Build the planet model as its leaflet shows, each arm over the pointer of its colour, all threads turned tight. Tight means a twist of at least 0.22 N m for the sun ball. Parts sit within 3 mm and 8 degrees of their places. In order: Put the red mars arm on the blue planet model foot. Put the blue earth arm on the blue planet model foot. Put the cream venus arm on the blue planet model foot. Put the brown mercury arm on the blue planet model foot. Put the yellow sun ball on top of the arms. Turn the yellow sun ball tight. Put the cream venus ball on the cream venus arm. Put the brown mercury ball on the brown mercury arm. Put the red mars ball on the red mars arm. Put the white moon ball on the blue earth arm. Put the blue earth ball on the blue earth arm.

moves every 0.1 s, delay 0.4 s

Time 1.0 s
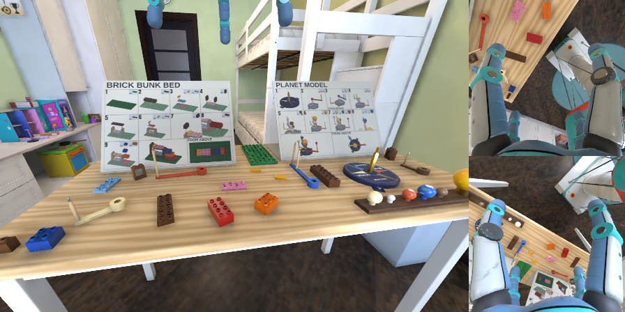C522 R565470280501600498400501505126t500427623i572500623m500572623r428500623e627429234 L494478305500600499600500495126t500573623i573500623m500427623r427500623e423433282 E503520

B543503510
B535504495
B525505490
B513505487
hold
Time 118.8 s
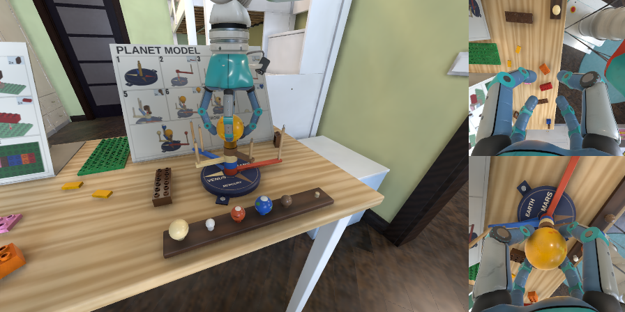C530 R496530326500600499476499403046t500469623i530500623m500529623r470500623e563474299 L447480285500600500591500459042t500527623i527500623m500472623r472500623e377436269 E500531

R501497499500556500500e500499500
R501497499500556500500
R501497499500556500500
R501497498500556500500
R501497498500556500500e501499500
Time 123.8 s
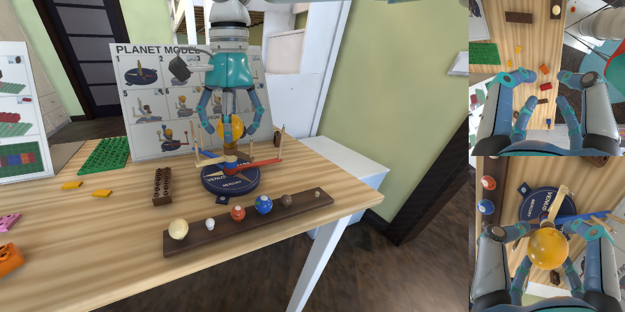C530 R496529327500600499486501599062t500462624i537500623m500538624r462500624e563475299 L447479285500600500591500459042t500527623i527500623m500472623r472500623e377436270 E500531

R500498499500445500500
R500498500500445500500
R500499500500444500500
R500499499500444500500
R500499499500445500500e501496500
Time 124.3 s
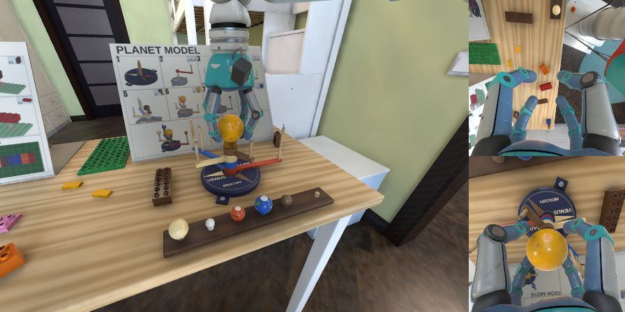C530 R496530326500600499408500538062t500462624i537500623m500538624r462500624e563474299 L447480285500600500591500459042t500527623i527500623m500472623r472500623e377436270 E500531

R500498499500445500500
R500498499500445500500
R500498499500445500500
R500499499500444500500
R500499500500444500500
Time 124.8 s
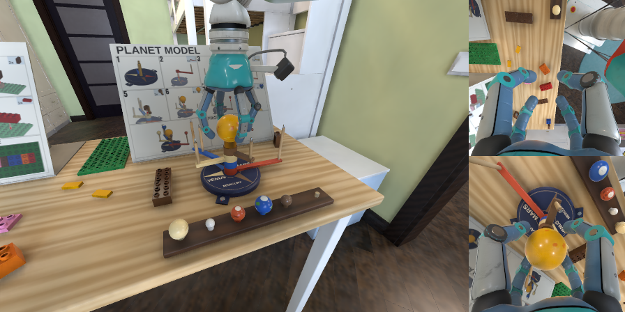C530 R496530327500600499420500440062t500462624i537500623m500538624r462500624e563473299 L447480285500600500591500459042t500527623i527500623m500472623r472500623e377436270 E500531

R500499500500445500500e500496500
R500498499500451500500
R500498499501461501500
R501498499500476501500
R501499500500490500500
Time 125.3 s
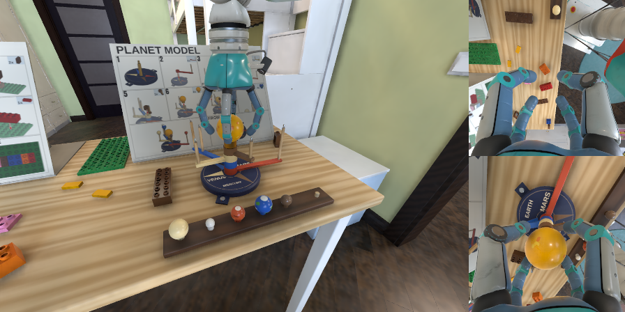C530 R496530327500600499512499401062t500462624i537500623m500538624r462500624e562473299 L447479285500600500591500459042t500527623i527500623m500472623r472500623e377436270 E500531

hold
hold
R500498499
Rt500506500i495500500m500494500r506500500
hold
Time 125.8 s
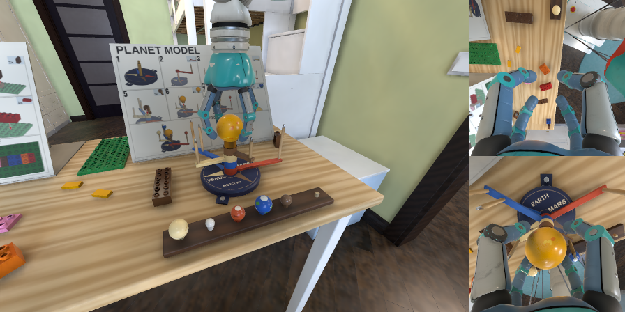C530 R496530327500600499558499418062t500462624i537500623m500538624r462500624e563473299 L447479285500600500591500459042t500527623i527500623m500472623r472500623e377436270 E500531

Rt500506500i495500500m500494500r506500500
Rt500506500i495500500m500494500r506500500
Rt500501500i495500500m500494500r506500500
Ri495500500m500494500r501500500
Rt500505498i495500498m500495498r506500498
Rt500512496i488500496m500488495r513500495
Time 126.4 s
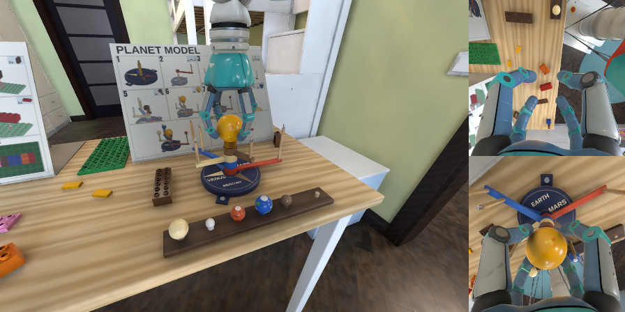C530 R496530327500600499558499418051t500468624i532500623m500532624r468500624e563472299 L447479285500600500591500459042t500527623i527500623m500472623r472500623e377436270 E500531

Rt500517495i481500493m500481492r521500492
Rt500517494i480500492m500479491r522500491
R500498499500506500500
R500497499500517500500m500480492
R500497499500531500500r521500492
R500497499500544500500
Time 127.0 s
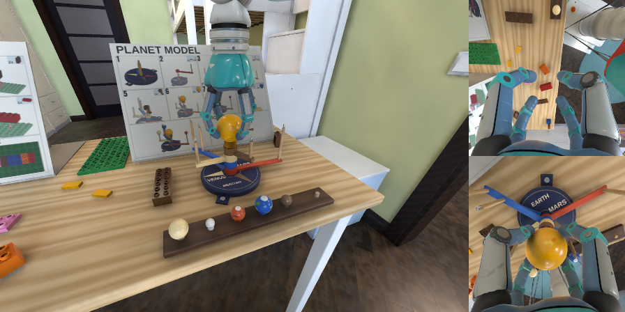C530 R496530327500600499557499418045t500470623i529500623m500529623r470500623e563473299 L447479285500600500591500459042t500527623i527500623m500472623r472500623e377436269 E500531

R500497499500552500500e500498500
R500497499500555500500
R501497499500556500500
R501497499500556500500
R501497499500555500500e501500500
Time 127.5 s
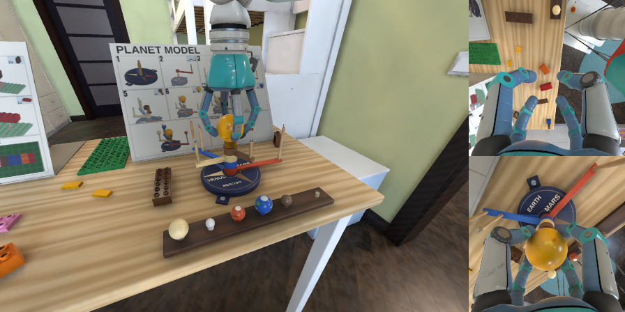C530 R496530327500600499507499400045t500470623i529500623m500529623r470500623e563473299 L447479285500600500591500459042t500527623i527500623m500472623r472500623e377436269 E500531

R501497499500556500500
R501497499500556500500
R501497499500556500500
R501497499500556500500e500499500
R501497499500556500500
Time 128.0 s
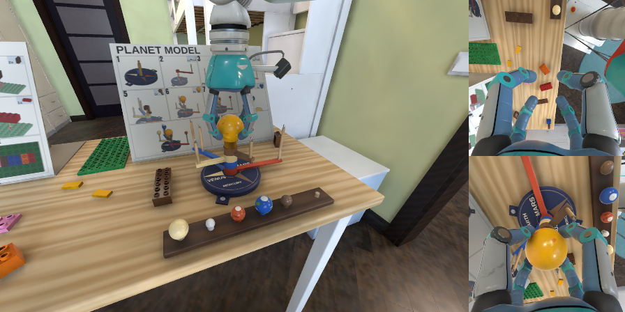C530 R496530327500600500418500443045t500470623i529500623m500529623r470500623e563474299 L447480285500600500591500459042t500527623i527500623m500472623r472500623e377436269 E500531

R501497499500556500500
R501497498500556500500
R501497498500556500500e501499500
R501497498500555500500
R501497498500555500500
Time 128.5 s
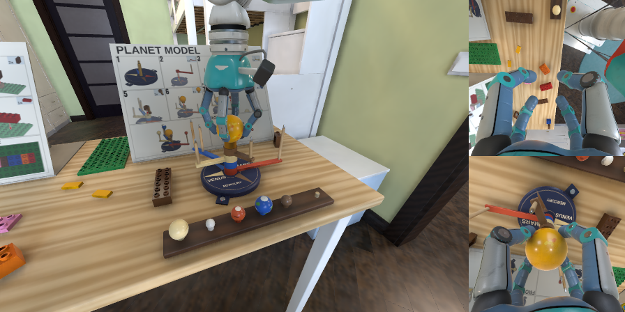C530 R496530327500600500409500542045t500471623i529500623m500529623r470500623e563475298 L447480285500600500591500459042t500527623i527500623m500472623r472500623e377436269 E500531

R501497498500555500500
R501497498500556500500
R501497498500556500500e501500500
R500496498500556500500
R500496498500555500500
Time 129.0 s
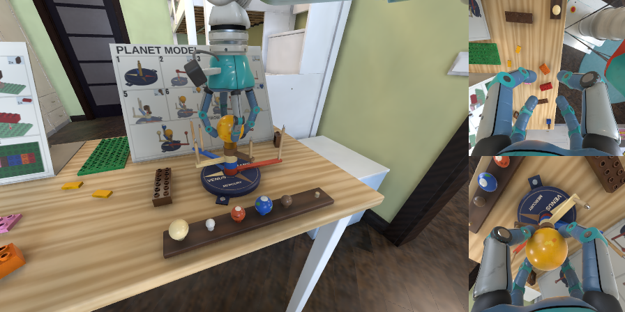C530 R496530327500600499490501600045t500471623i529500623m500529623r471500623e563476298 L447480285500600500591500459042t500527623i527500623m500472623r472500623e377436269 E500531

R500497498500555500500
R500496498501556500500e501501500
R500496498501549500500e502499500
R500496498500538500500
R500496498500524500500
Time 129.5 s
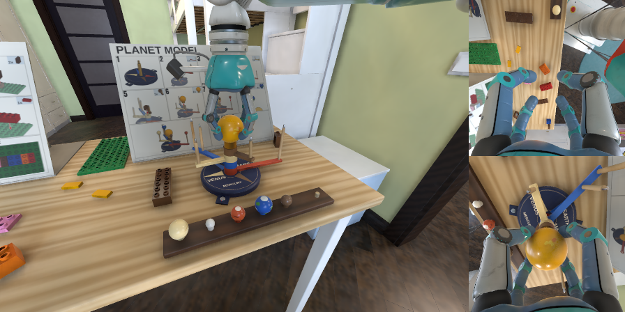C530 R496530327500600499581500559045t500470623i529500623m500529623r471500623e562478298 L447480285500600500591500459042t500527623i527500623m500472623r472500623e377436269 E500531

R500496498500511500500
hold
hold
Rt500512497i485499495m499484495r516499495
Rt500504499i495500499m500495499r506500499
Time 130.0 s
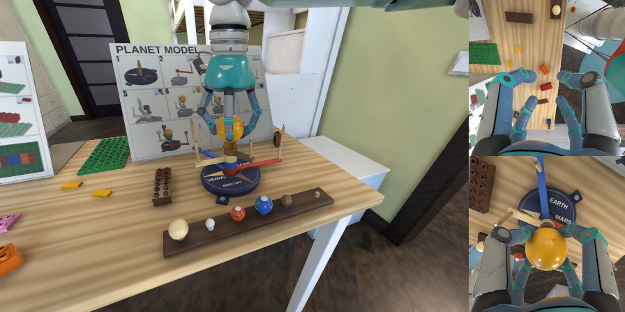C530 R496530327500600499600500493045t500470623i529500623m500529623r471500623e563478298 L447479285500600500591500459042t500527623i527500623m500472623r472500623e377436269 E500531

R500497499t500499500i501500500m500501500r499500500
Rt500498500i502500500m500502500r498500500
Rt500497500i503500500m500503500r497500500
Rt500496500i503500500m500504500r496500500
Rt500495500i506500500m500506500r494500500
Ri505500500
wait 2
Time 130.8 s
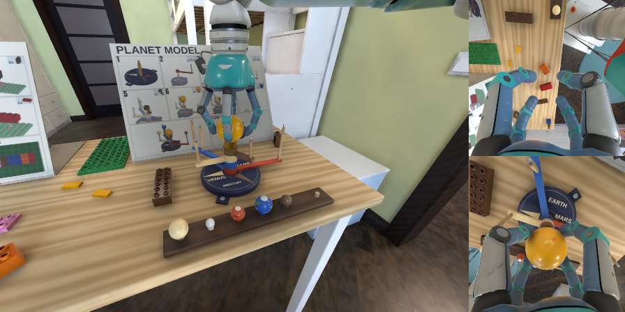C530 R496530327500600499600500492052t500467624i533500623m500532624r467500624e563478298 L447479285500600500591500459042t500527623i527500623m500472623r472500623e377436270 E500531

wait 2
R500499499500498500500
R500499499500488500500
R500499499500476500500
R500499499500462500500
R500498499500451500500
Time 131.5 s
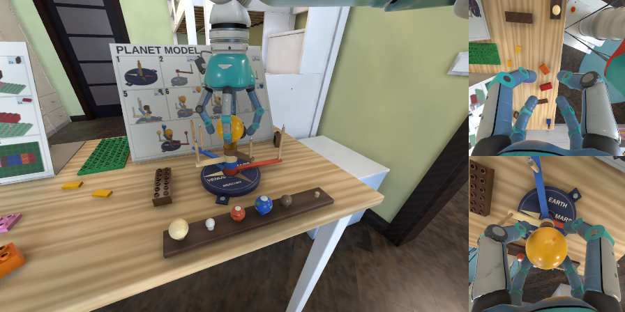C530 R496530327500600499600500492061t500462624i538500623m500537624r462500624e562478298 L447479285500600500591500459042t500527623i527500623m500472623r472500623e377436270 E500531

R500498499500446500500e502495500
R500498499500444500500
R500499499500445500500
R500499499500445500500
R500499499500444500500
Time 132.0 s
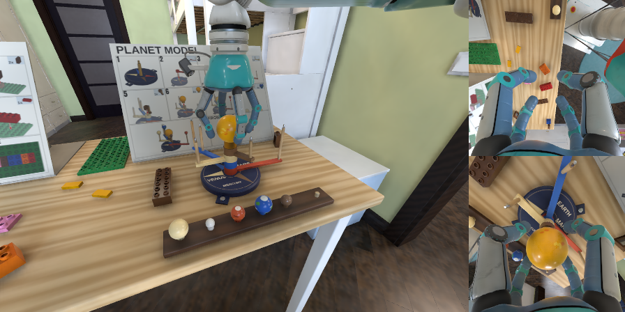C530 R496530327500600499584500554061t500462624i538500623m500537624r462500624e563477298 L447479285500600500591500459042t500527623i527500623m500472623r472500623e377436270 E500531

R500498499500444500500e502495500
R500498499500445500500
R500498500500445500500
R500499499500444500500
R500499499500444500500
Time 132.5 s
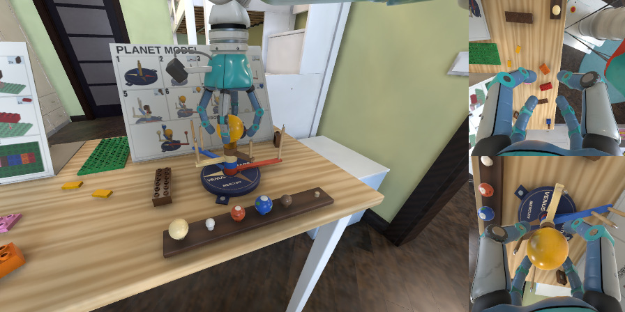C530 R496530327500600499496501600061t500462624i538500623m500537624r462500624e563475299 L447479285500600500591500459042t500527623i527500623m500472623r472500623e377436270 E500531

R500498499500444500500
R500498499500444500500e501496500
R500498499500445500500
R501499500500445500500
R501499500500444500500
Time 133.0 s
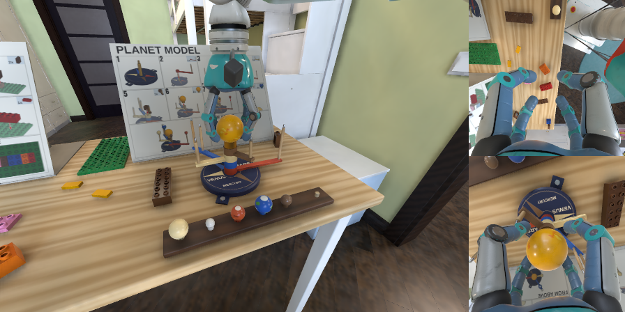C530 R496530327500600499412500548061t500462624i538500623m500537624r462500624e563475299 L447479285500600500591500459042t500527623i527500623m500472623r472500623e377436270 E500531

R500499499500445500500
R500498499500445500500e498496501
R500499499500444500500
R500498499501445500500
R500498499501444500500
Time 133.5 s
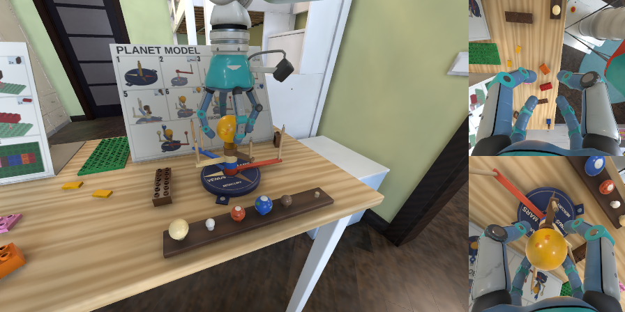C530 R496530327500600499415499448061t500462624i538500623m500537624r462500624e563474299 L447480285500600500591500459042t500527623i527500623m500472623r472500623e377436270 E500531

R500498500500444500500
R500499500500447500500e500497500
R500499499500456500500
R500498499500468500500
R500499499500483500500
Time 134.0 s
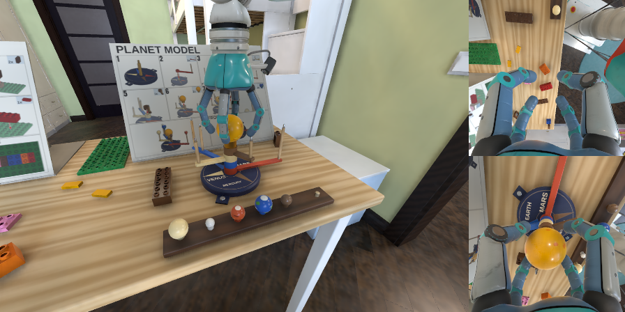C530 R496530327500600500502500400061t500462624i538500623m500537624r462500624e563473299 L447479285500600500591500459042t500527623i527500623m500472623r472500623e377436270 E500531

hold
hold
hold
R500498499500500500500t500506500i495500500m500494500r506500500
hold
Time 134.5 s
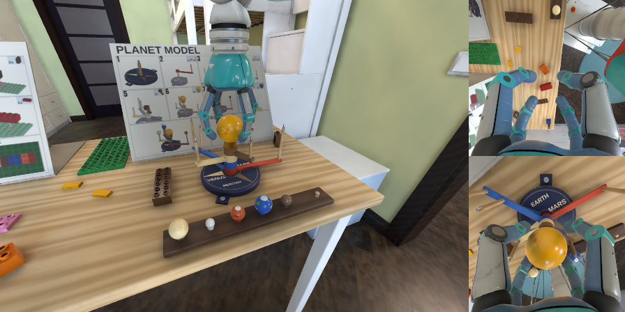C530 R496530327500600499558499418061t500462624i538500623m500537624r462500624e563472299 L447479285500600500591500459042t500527623i527500623m500472623r472500623e377436270 E500531

Rt500506500i495500500m500494500r506500500
Rt500506500i494500500m500494500r506500500
Rt500501500i495500500m500494500r506500500
Rt500500499i494500499m500499499r501500499
Rt500508497i492500497m500491497r509500497
Rt500518494i480500493m500479492r521500492
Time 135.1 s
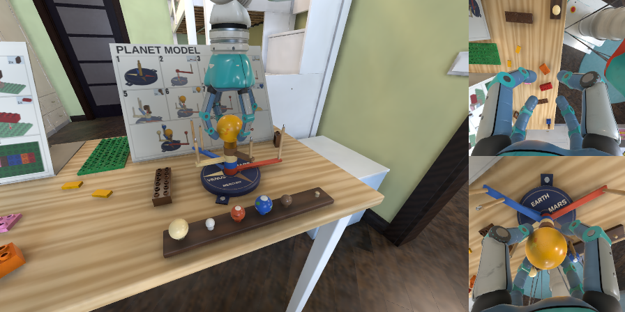C530 R496530327500600499558499418050t500468624i533500623m500532624r468500624e563472299 L447479285500600500591500459042t500527623i527500623m500472623r472500623e377436270 E500531

Rt500525490i470500486m500469485r532500485
Rt500526489i469500484m500467483r533500483
R500497499500506500500m500468483
R500497499500517500500
R500497499500531500500t500524489
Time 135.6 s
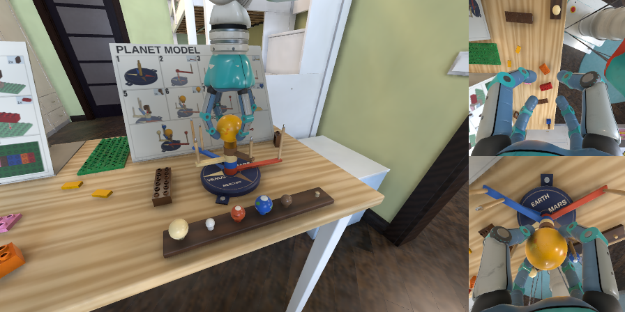C530 R496530327500600499558499418045t500470623i529500623m500529623r470500623e563473299 L447479285500600500591500459042t500527623i527500623m500472623r472500623e377436269 E500531

R500497499500545500500
R500497499500553500500e500499500
R500497499500555500500
R501497499500556500500
R501497499500555500500
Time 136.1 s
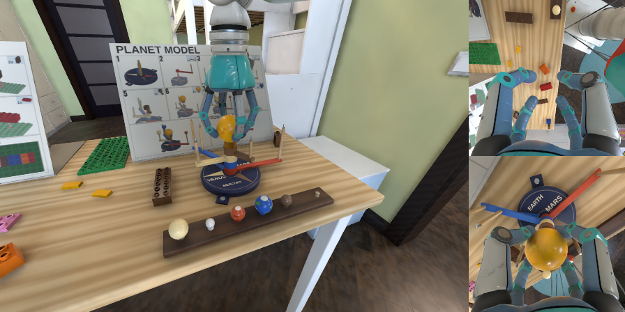C530 R496530327500600499517499401044t500471623i529500623m500528623r471500623e563474299 L447479285500600500591500459042t500527623i527500623m500472623r472500623e377436269 E500531

R501497499500555499500e500498500
R501496499500556499500
R501496499500556500500
R501496499500556500500
R501496499500555500500e500499500
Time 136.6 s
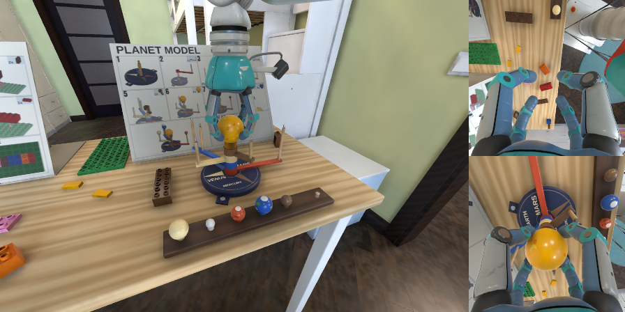C530 R496530327500600499424500435044t500471623i529500622m500528623r471500623e563474299 L447479285500600500591500459042t500527623i527500623m500472623r472500623e377436269 E500531

R501496498500556500500e501498500
R501496498500556500500e501500500
R501496498500556500500e500501500
R501496498500556500500e500501500
R501496498500556500500e500501500
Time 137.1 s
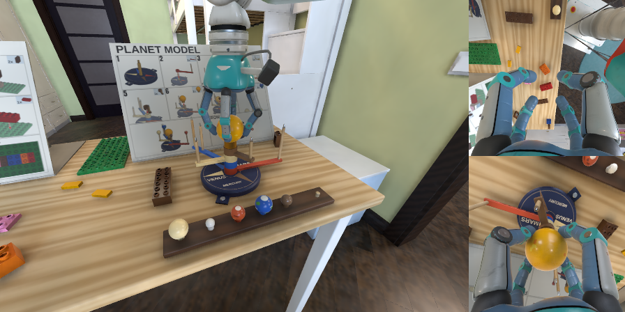C531 R496530327500600499405500532044t500471623i529500622m500529623r471500623e563474298 L447479285500600500591500459042t500527623i527500623m500472623r472500623e377436269 E500531

R501496498500556500500e500502500
R501496498500555500500e500502500
R501496498500556500500e501501500
R501496498500556500500e501501500
R500496498500556500500e502502499
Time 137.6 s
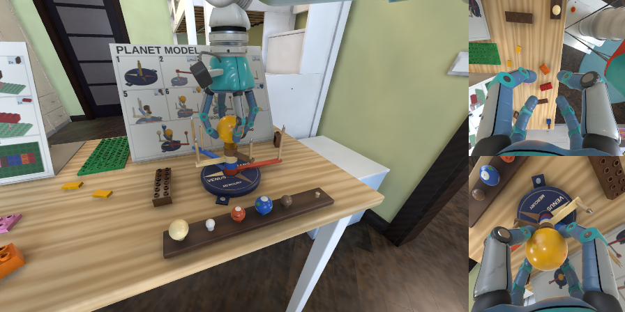C531 R496531327500600499480501598044t500471623i529500623m500528623r471500623e563475298 L447480285500600500591500459042t500527623i527500623m500472623r472500623e377436269 E500531

R500496498500555500500e502502499
R500496498500555500500e500501500
R500496498500556500500
R500496498500550500500
R500496498500540500500
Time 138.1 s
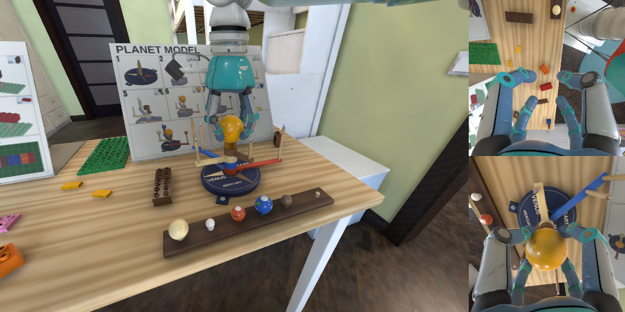C530 R496530327500600499574500567044t500471623i529500623m500528623r471500623e563477298 L447479285500600500591500459042t500527623i527500623m500472623r472500623e377436269 E500531

R500496498501522500500
R500496498501502500500
R500496499500489500500
R500496499500484500500
R500496499500487500500
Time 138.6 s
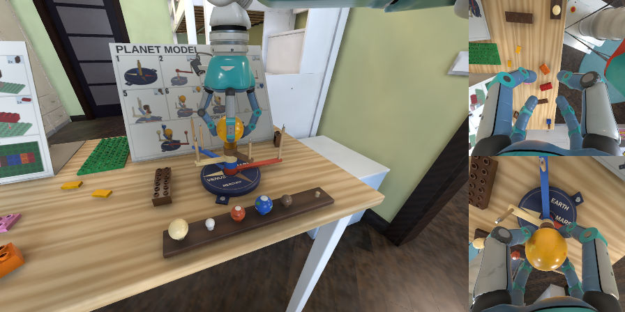C531 R496530327500600499600500499044t500471623i529500623m500528623r471500623e563478298 L447479285500600500591500459042t500527623i527500623m500472623r472500623e377436269 E500531

R500496499500493500500
hold
hold
Rt500518493i476500490m499475489r525500490
Rt500506498i491500497m500491497r509500497
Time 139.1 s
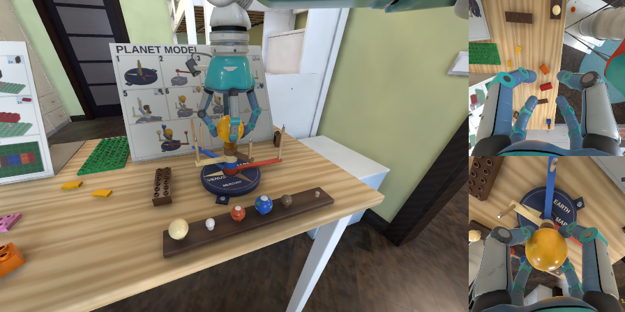C530 R496530327500600499598500518044t500471623i529500622m500528623r471500623e563478298 L447479285500600500591500459042t500527623i527500623m500472623r472500623e377436269 E500531

Rt500499500i501500500m500501500r499500500
Rt500498500i502500500m500502500r498500500
Rt500497500i502500500m500502500r498500500
Rt500497500i503500500m500503500r497500500
Rt500492500i508500500m500509500r492500500
Rt500494500i508500500
Ri505500500m500506500
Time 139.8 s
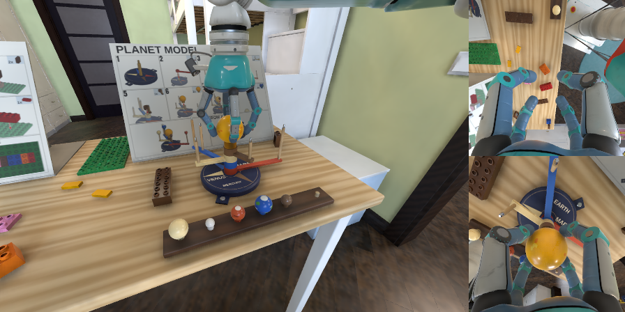C530 R496530327500600499598500519050t500468623i532500623m500531623r468500623e563478298 L447479285500600500591500459042t500527623i527500623m500472623r472500623e377436269 E500531

Rm500502500r498500500
hold
hold
R500497499
R500492499
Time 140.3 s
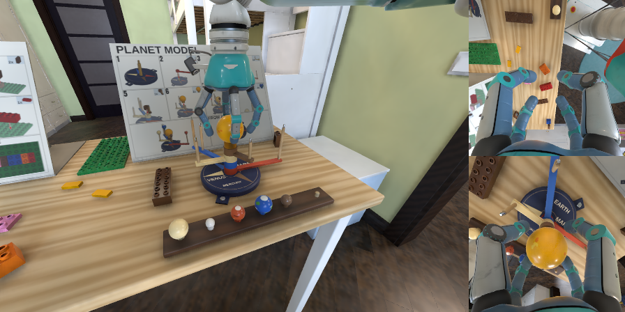C530 R496530327500600499598500520066t500461623i539500623m500540623r461500623e563478298 L447479285500600500591500459042t500527623i527500623m500472623r472500623e377436270 E500531

R500485499
R500474499
R500467499
R500470499
R500477499e501485500
R501487499
hold
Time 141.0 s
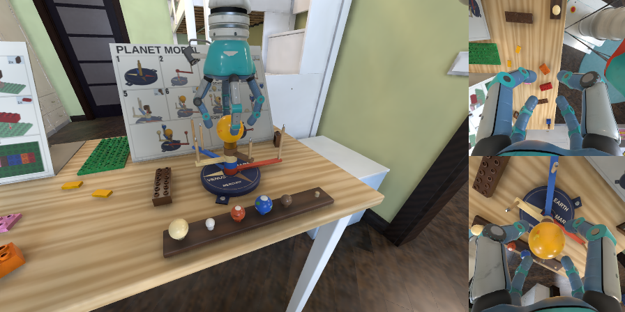C530 R496522327500600499598500520066t500461623i539500623m500540623r461500623e562473299 L447479285500600500591500459042t500527623i527500623m500472623r472500623e377436270 E500531

R500499499
hold
R500498498 L501499499t500499500
R505495495500497500500 L504505499t500495499i495500499m500506499r505500499
R512491490500494500500 L508513499t500499500i499500500m500502500r501500500
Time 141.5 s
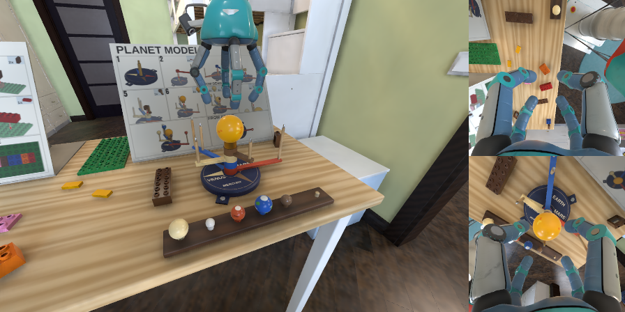C530 R496514327500600499598500520066t500461623i539500623m500540623r461500623e563469299 L447479285500600500591500459042t500527623i527500623m500472623r472500623e377436270 E500531

R521484483500490500500 L515524500
R529478476500486500500 L522534500500501500500i501500501
R534475472500483500500e541485496 L525540500
R536475470500483500500e542478493 L526542501
R536474469500482500500e541474490 L526543500
R535474470500482500500e537473487 L526542500501501500500
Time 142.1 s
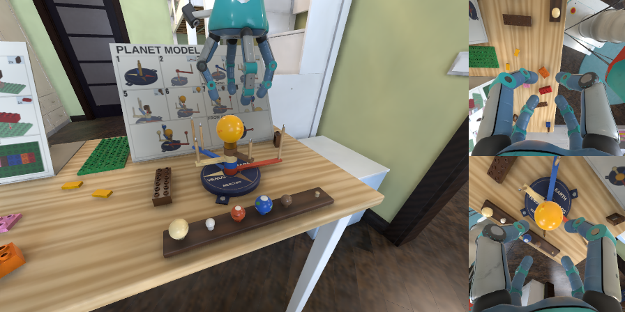C530 R503509321500600499595500531066t500461623i539500623m500540623r461500623e573467299 L452488285500600500591500459038t500526623i526500623m500475623r474500623e382440276 E500531

R536474470500482500500e536479485 L526543501
R536474470499482500500 L526543501
R536474470499483499500 L526541500500501499500e530524516
R535474470500483499500e534477476 L523537500e527523512
R534474471500483500500e534476473 L517527500
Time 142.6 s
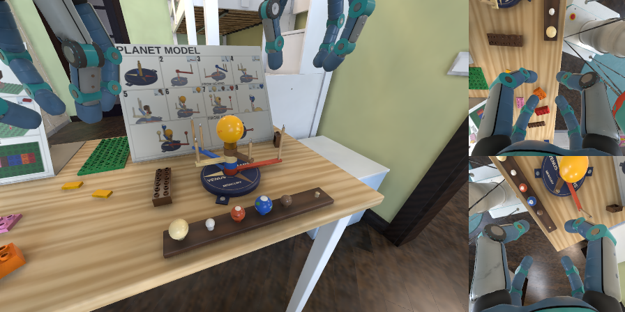C530 R522497306500600501580500560066t500461623i539500623m500540623r461500623e595454293 L466511286500600500591500458039t500526623i526500623m500474623r474500623e396452290 E500531

R532475473499484500500e531484474 L511517499
R524483479499488500500e522494481 L505508500
R515488487500492500500 L501501500
R507493493
hold
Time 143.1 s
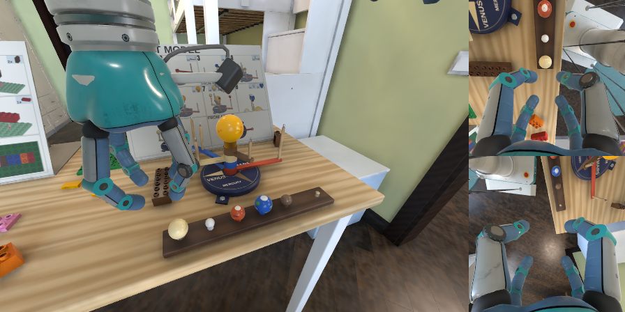C530 R541483290500600501556500583066t500461623i539500623m500540623r461500623e613446280 L478531287500600500590500457039t500526623i526500623m500474623r474500623e408463296 E500531

hold
hold
hold
L500504500
L500511501
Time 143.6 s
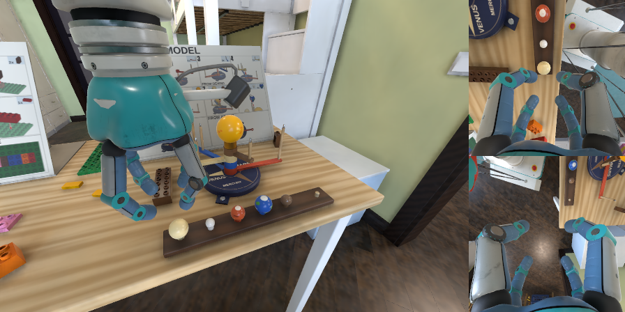C530 R547479285500600501548500588066t500461623i539500623m500540623r461500623e617444277 L479532287501600500590499457039t500526623i526500623m500474623r474500623e408463296 E500531

L500519502
L500523502500500501500
L500520501
L500515500
L500512500
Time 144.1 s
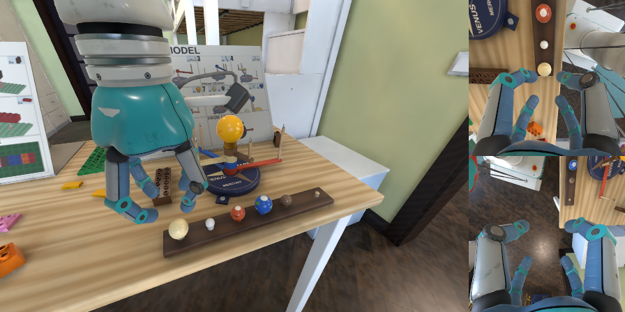C530 R547479285500600500548500588066t500461623i539500623m500540623r461500623e617444277 L479536288501600500590499457039t500526623i526500623m500474623r474500623e409466296 E500531

L500511499
L500511499
L500509499
L500504500
hold
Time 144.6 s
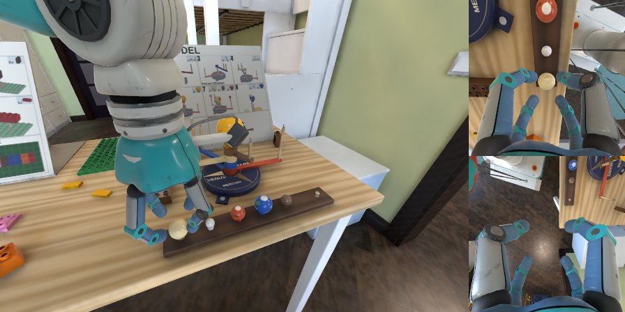C530 R547479285500600500548500588066t500461623i539500623m500540623r461500623e617444277 L479546288500600500590500457039t500526623i526500623m500474623r474500623e410473297 E500531

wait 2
Lt500495500i495500500m500505500r504500500
hold
L500499499t500495500i494500500m500505500r504500500
Lt500495500i494500500m500505500r504500500
Lt500495500i494500500m500505500r504500500
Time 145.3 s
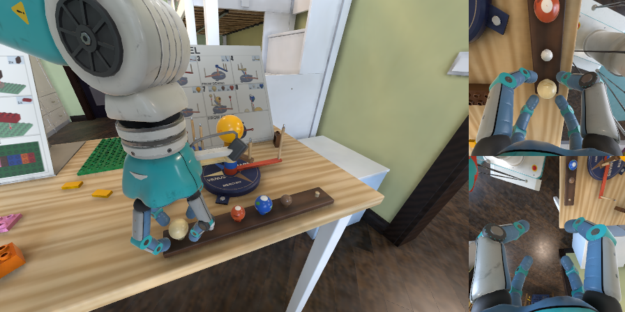C530 R547479285500600500548500588066t500461623i539500623m500540623r461500623e617444277 L479549288500600500590500457038t500526623i526500623m500474623r474500623e410474297 E500531

Lt500495500i494500500m500505500r504500500
Lt500498500i494500500m500501500r505500500
Lt500500499i499500499r505500500
Lt500496498i495500497m500505498r503500499
Lt500492497i489500495m500511496r507500497
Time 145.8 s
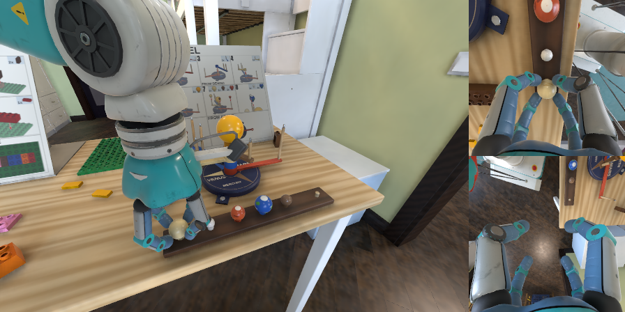C530 R547479285500600500548500588066t500461623i539500623m500540623r461500623e617444277 L479549288500600500590500457024t500518624i518500624m500481623r480500623e410474297 E500531

Lt500492497i488500495m500511495r508500496
Lt500494498i491500497m500509497r506500497
L500496499r506500497
L500492499i491500496
R500499499 L500485500
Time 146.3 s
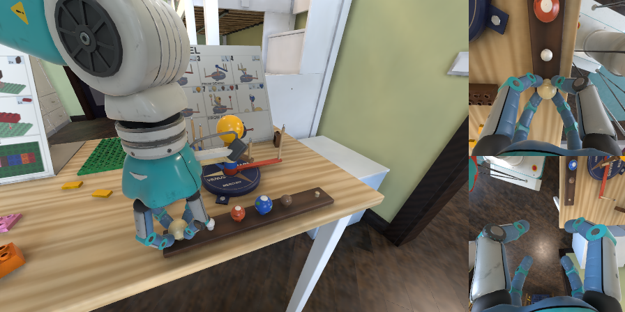C530 R547479285500600500548500588066t500461623i539500623m500540623r461500623e617444277 L479549288500600500590500457021t500517623i517500624m500482623r482500623e410474297 E500531

L500478500
L500468500
L500457499
L500452501500492500500
Re500500500 L500457504500477500500e497471497
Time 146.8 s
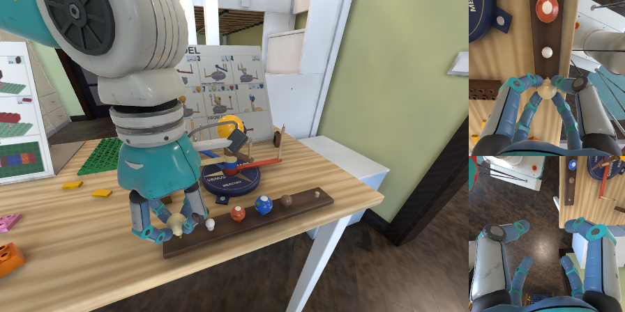C530 R547479285500600500548500588066t500461623i539500623m500540623r461500623e617444277 L479544288500600500590500457021t500517624i517500624m500482624r482500623e410471297 E500531

L501467513500465500500
L502479526500461500500
L502486535500460500500
L502489538500460501500
L502490539500460501500
